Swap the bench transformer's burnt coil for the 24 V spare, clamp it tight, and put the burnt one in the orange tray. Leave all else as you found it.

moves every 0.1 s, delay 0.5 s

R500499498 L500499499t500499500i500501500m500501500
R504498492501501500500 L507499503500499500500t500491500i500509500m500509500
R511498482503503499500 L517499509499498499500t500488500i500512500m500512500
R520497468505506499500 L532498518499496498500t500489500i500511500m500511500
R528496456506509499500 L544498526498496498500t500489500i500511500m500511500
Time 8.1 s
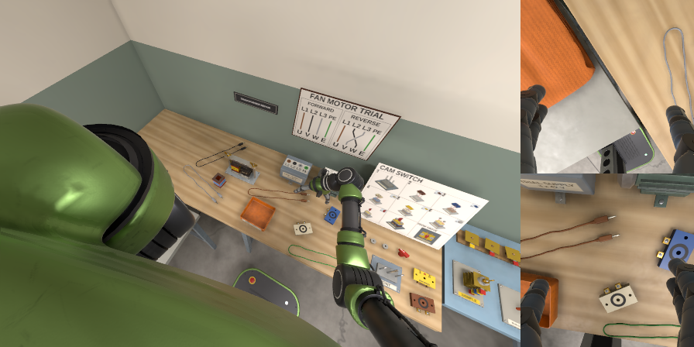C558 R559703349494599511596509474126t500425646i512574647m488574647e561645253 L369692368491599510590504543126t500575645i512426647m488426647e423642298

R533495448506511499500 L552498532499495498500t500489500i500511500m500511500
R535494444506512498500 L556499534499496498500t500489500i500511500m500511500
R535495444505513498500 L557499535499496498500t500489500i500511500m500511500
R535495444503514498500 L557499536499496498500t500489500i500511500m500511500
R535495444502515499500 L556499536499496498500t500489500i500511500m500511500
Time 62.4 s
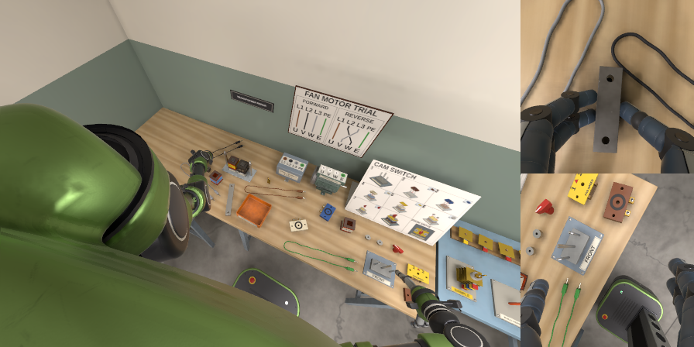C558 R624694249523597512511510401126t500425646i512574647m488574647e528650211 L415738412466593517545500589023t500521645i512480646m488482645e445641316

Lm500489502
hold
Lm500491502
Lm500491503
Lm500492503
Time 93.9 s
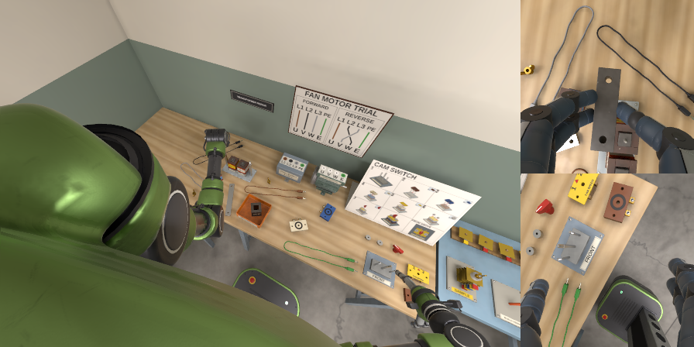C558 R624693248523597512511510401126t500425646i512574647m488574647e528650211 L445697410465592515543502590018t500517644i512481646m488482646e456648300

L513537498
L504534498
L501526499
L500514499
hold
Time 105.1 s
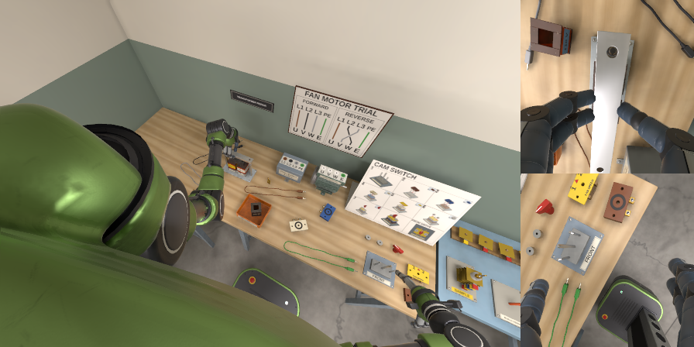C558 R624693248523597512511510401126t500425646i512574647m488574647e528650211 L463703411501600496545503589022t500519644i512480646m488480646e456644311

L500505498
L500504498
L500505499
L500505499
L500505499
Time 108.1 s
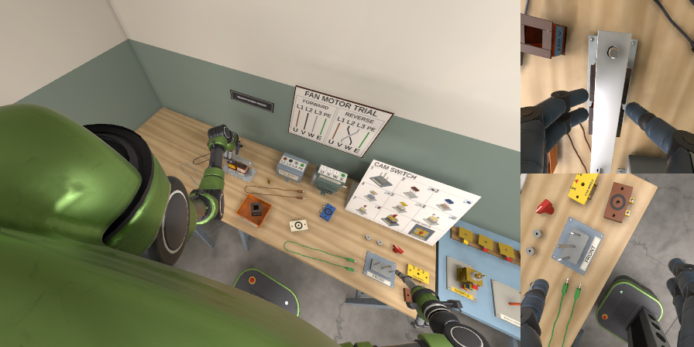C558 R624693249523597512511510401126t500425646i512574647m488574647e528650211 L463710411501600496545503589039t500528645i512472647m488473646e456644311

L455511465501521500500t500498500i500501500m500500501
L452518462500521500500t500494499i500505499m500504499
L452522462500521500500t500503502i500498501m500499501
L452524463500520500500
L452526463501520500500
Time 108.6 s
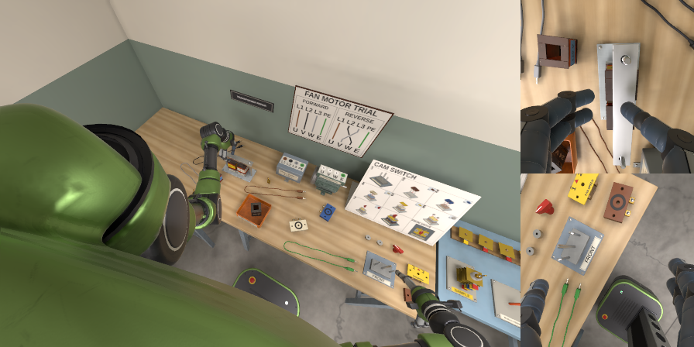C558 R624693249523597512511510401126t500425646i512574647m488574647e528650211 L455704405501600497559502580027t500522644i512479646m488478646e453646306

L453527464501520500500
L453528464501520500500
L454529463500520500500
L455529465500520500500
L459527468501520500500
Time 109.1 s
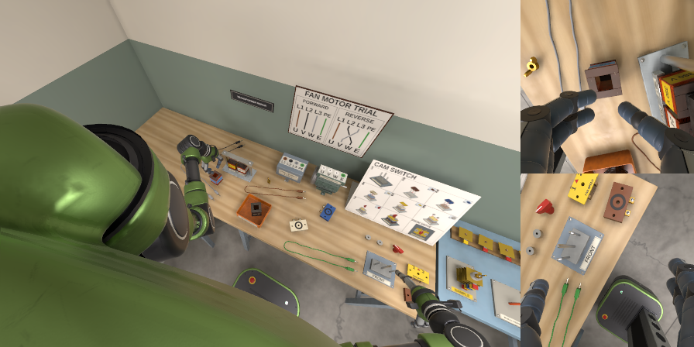C558 R624693249523597512512510401126t500425646i512574647m488574647e528650211 L434713389500600498581501558025t500522646i512479646m488479647e447648298

L467521475501518500500
L479514482501514500500
L489507490500510500500
hold
hold
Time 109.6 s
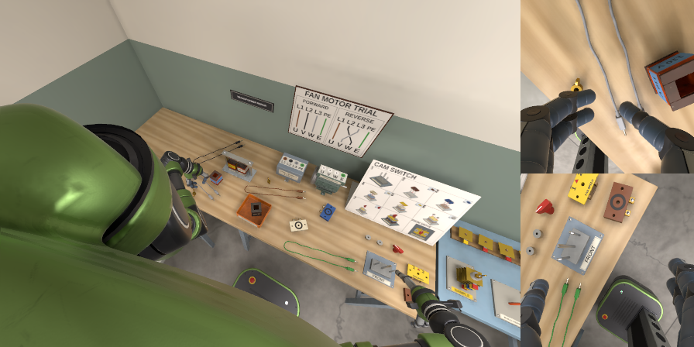C558 R624693249523597512512510401126t500425646i512574647m488574647e528650211 L415726375500600499595500532026t500522646i512479646m488479647e440648298

hold
hold
hold
L500499499
hold
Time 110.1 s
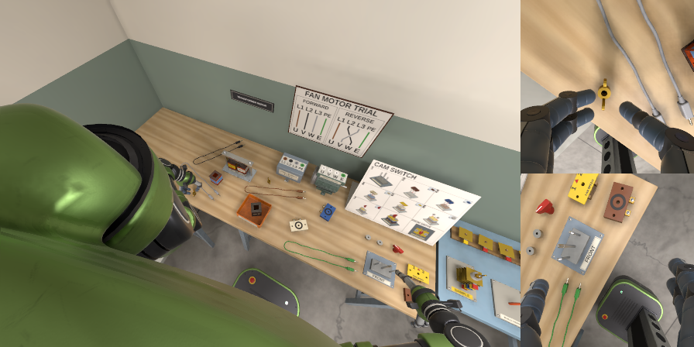C558 R624693249523597512511510401126t500425646i512574647m488574647e528650211 L409730370501600500598500518026t500522646i512479646m488479647e437646299

L500500499
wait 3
L500505500500499501500
L499511500
L499516500
L499515500
L500514499
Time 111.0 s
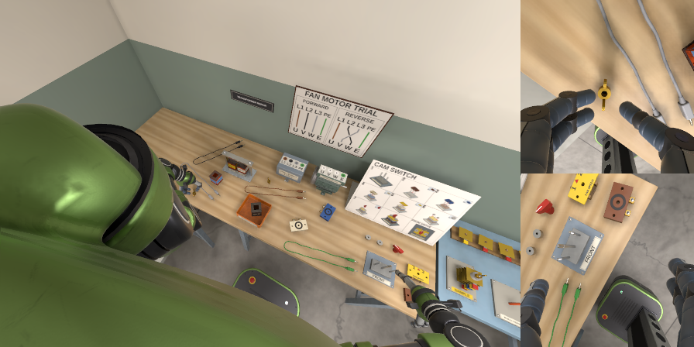C558 R624693249523597512511510401126t500425646i512574647m488574647e528650211 L409730370500600500598500518026t500522646i512479646m488479647e437646299

L500513499
hold
L500503499
hold
Lt500495500i500504500m500505500
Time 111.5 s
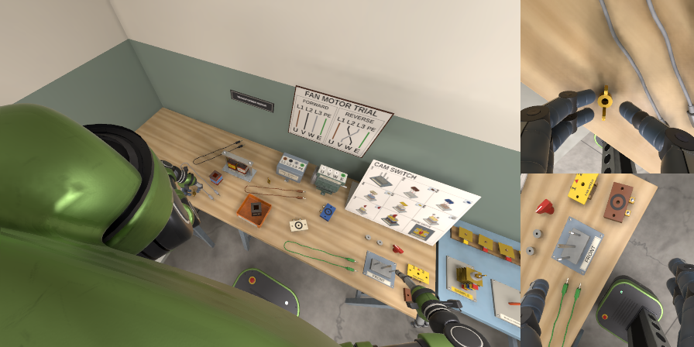C558 R624693249523597512512510401126t500425646i512574647m488574647e528650211 L408736371500600499598501519026t500522646i512479646m488479647e436645301

hold
Lt500494500i500505500m500506500
Lt500494500i500505500m500506500
Lt500494500i500505500m500506500
Lt500494500i500505500m500506500
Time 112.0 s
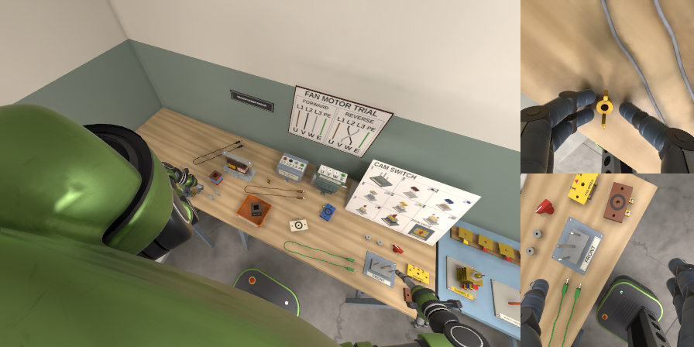C558 R624694249523597512511510401126t500425646i512574647m488574647e528650211 L408738371500600500598500519025t500522646i512479646m488479647e434644303

Lt500497500i500505500m500506500
Lt500497499i500501500m500502499
Lt500494498i500503499m500504498
Lt500491496i500505498m500506497
Lt500490496i500506497m500507497
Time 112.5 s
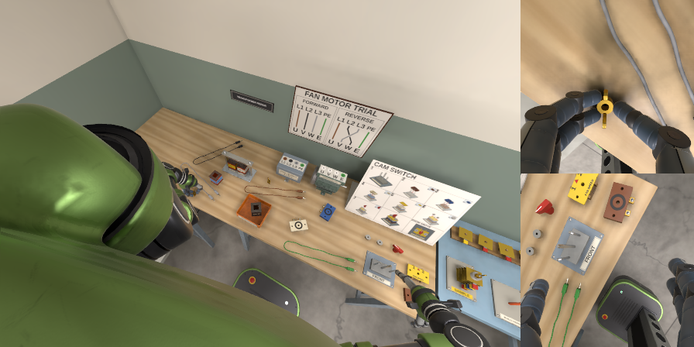C558 R624694249523597512511510401126t500425646i512574647m488574647e528650211 L408738371500600500598500519011t500515646i512486647m488487647e434644303

Lt500490496i500507497m500508497
hold
L500500499
hold
hold
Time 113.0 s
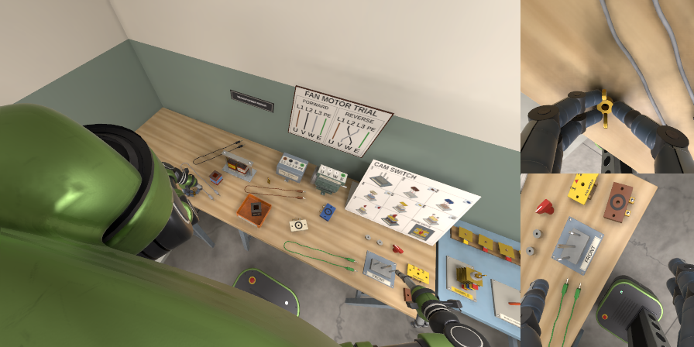C558 R624693249523597512511510401126t500425646i512574647m488574647e528650211 L408738371500600500598500519008t500513645i512487647m488489647e434644303

L501489501
L504476503500501500500
L511462511501503500500t500493497i500506498m500506498
L519455519501505500500t500494498i500505498m500505498
L527453527500506500500
L531454532500507500500
L533457536500507500500t500492497i500506498m500506498
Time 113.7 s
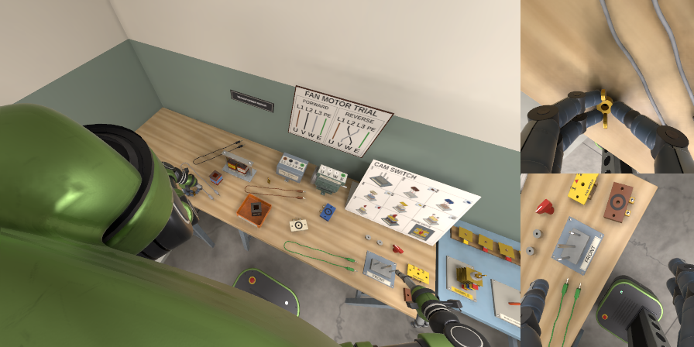C558 R624693249523597512511510401126t500425646i512574647m488574647e529650211 L409736371500600500598500519007t500513645i512487646m488489647e435645302

L535460537500506500500i500507498m500507498
L536462539500506499500t500494498i500505498m500505498
L537464539500506499500
L538467541500507499500
L539470541500507500500
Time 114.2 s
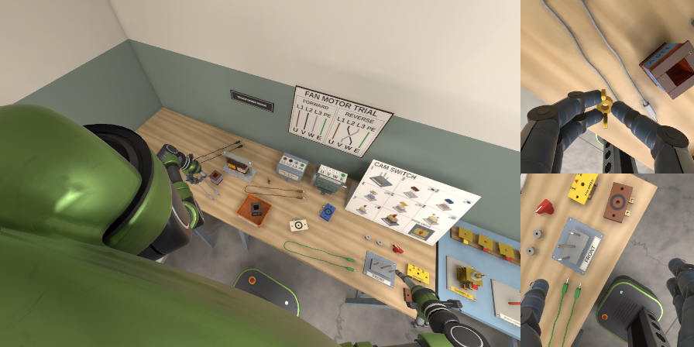C558 R624693249523597512511510401126t500425646i512574647m488574647e528650211 L419717383499600500599501510008t500513645i512487646m488489647e440645305

L541474543500507500500
L540479542500507500500
L537489538500507500500
L530499531501507500500
L520509520501505500500t500492497i500506498m500506498
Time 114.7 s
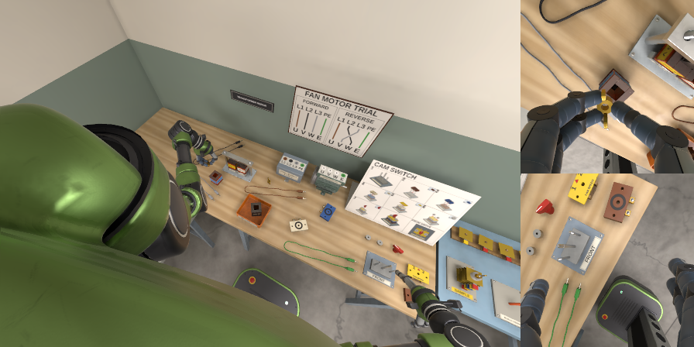C558 R624693249523597512511510401126t500425646i512574647m488574647e528650211 L435702401500600500600500500008t500513645i512487646m488489647e442639318

L510514510501504499500i500507498m500507498
L503512502t500491496i500507497m500507497
Lt500493498i500506498m500506498
Lt500494498m500505498
hold
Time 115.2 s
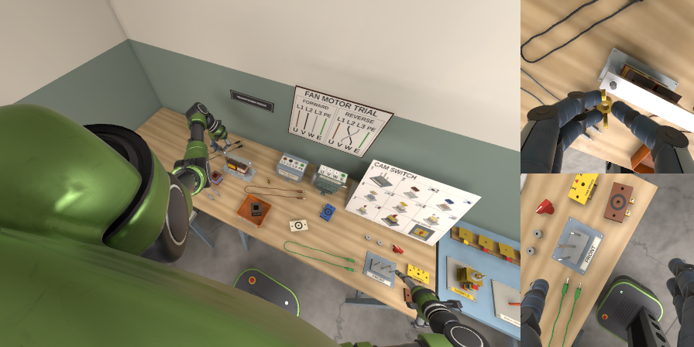C558 R624693248523597512511510401126t500425646i512574647m488574647e528650211 L450699416499600500600501490008t500513645i512487646m488489647e446627334

Li500505498
hold
hold
L501500499
L501502498
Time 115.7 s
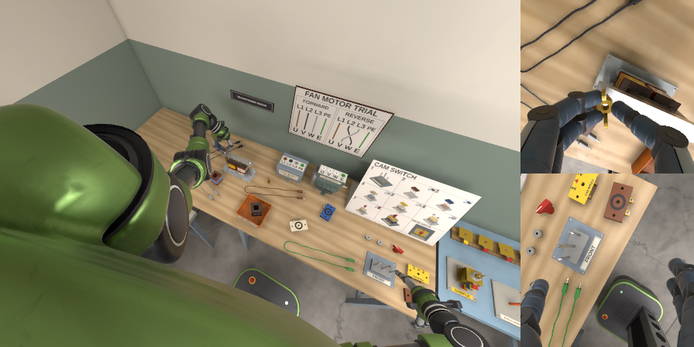C558 R624693248523597512511510401126t500425646i512574647m488574647e528650211 L451702417500600500599500489008t500513646i512487646m488489647e446625336

L501503498
L500503498
L500503499
hold
hold
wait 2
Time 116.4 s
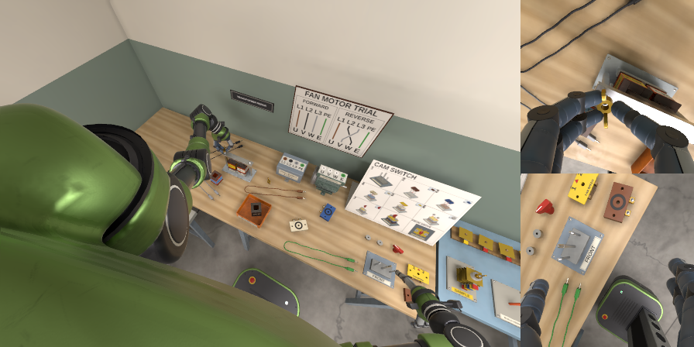C558 R624693248523597512511510401126t500425646i512574647m488574647e528650211 L451703417500600500599500489008t500513646i512487646m488489647e446625336

hold
hold
L501498498
hold
hold
